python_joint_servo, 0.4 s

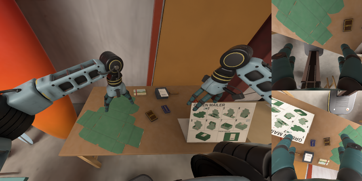R joints -61 71 87 126 98 -115 -70, 283 -444 383, 0 0 -100, 0 100 0, 112, tips 19 -66 131, 19 66 131, -19 66 131, -19 -66 131. L joints 96 4 -84 79 -85 98 -14, 443 -63 359, 0 0 -100, 0 -100 0, 112, tips 19 66 131, 19 -66 131, -19 -66 131, -19 66 131. Torso joints 774. Base. Head -21 42. Camera 127 -36 721, 70 -26 -67, -36 -93 0
right.servo_j([-1.067, 1.244, 1.524, 2.207, 1.706, -2.013, -1.227])
right.gripper.move(0.112)
right.move_thumb(0.019, -0.066, 0.131)
right.move_index(0.019, 0.066, 0.131)
right.move_middle(-0.019, 0.066, 0.131)
right.move_ring(-0.019, -0.066, 0.131)
left.servo_j([1.684, 0.067, -1.463, 1.379, -1.481, 1.704, -0.247])
left.gripper.move(0.112)
left.move_thumb(0.019, 0.066, 0.131)
left.move_index(0.019, -0.066, 0.131)
left.move_middle(-0.019, -0.066, 0.131)
left.move_ring(-0.019, 0.066, 0.131)
torso.move(0.774)
base.move(0.000, 0.000, 0.000)
head.move(-0.367, 0.731)

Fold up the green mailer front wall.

right.servo_j([-1.068, 1.250, 1.522, 2.203, 1.705, -2.010, -1.226])
left.servo_j([1.683, 0.066, -1.464, 1.371, -1.481, 1.704, -0.252])
base.move(0.054, 0.046, -0.153)
